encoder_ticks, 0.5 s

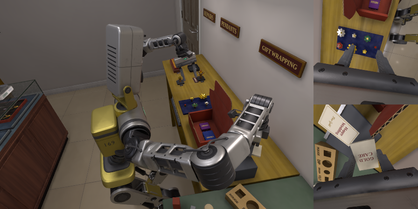R joints 130 50 -125 92 -65 87 -101, 463 -291 123, 1 0 -100, 70 71 0, 54. L joints 131 51 -103 102 -56 86 -48, 416 174 220, 13 -28 -95, -97 16 -18, 55. Torso joints 308. Base. Camera 71 -664 728, 13 79 -60, 95 -26 -14
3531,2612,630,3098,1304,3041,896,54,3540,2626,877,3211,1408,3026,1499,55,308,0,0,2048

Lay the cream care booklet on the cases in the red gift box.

3623,2726,644,3377,1307,3062,1332,45,3541,2628,877,3209,1408,3030,1496,55,307,0,0,2048
